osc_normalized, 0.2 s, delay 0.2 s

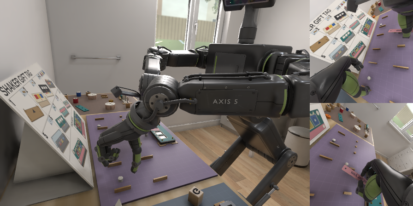R 470 2 40, 2 0 -100, -30 -95 0, 5, tips 18 32 106, 18 60 108, 7 44 67, -10 41 59, -22 41 54. L 596 192 60, 0 0 -100, -70 72 0, 59, tips 15 -10 124, 24 -84 125, 6 -84 125, -10 -40 66, -22 -40 59. Base. Camera 683 568 345, -40 -86 -31, -91 40 5

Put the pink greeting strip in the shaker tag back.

[-0.144, 0.002, -0.002, 0.006, 0.015, -0.463, 0.97, 0.000, 0.000, 0.000, 0.000, 0.000, 0.000, 0.000, 0.000, 0.000, 0.000, 0.000, 0.000, 0.000, 0.000, 0.000, 0.000, 0.000, 0.000, 0.000, 0.000, 0.000, -0.23, 0.000, 0.000, 0.000, 0.000, 0.000, 0.000, 0.000, 0.000, 0.000, 0.000, 0.000, 0.000, 0.000, 0.000, 0.000, 0.000, 0.000, 0.000]
